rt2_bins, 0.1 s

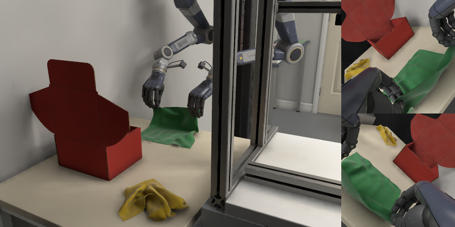R 302 -201 88, 11 2 -99, 98 19 11, 0, tips 16 42 123, 21 56 125, 4 56 124, -13 53 122, -28 55 110. L 303 -19 85, 7 -12 -99, -94 33 -10, 0, tips 15 -43 122, 20 -56 125, 4 -57 124, -13 -54 122, -28 -56 109. Base. Camera 1452 559 549, -81 -49 -34, -51 86 -3

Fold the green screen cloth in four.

0 134 129 135 128 128 128 255 128 128 128 128 128 128 128 128 128 128 128 128 128 128 128 135 130 135 128 128 120 255 128 128 128 128 128 128 128 128 128 128 128 128 128 128 128 128 128 128
